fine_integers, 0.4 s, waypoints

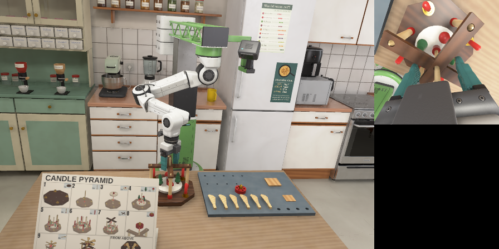R 637 -274 152, 1 -1 -100, 55 -83 1, 74. Base. Camera 1811 -602 834, -88 30 -36, 30 95 6
63664,-27417,15171,29998,9052,46,7370,0,0,0

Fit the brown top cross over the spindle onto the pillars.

63671,-27411,16809,30095,9074,-35,7529,15,-5,0
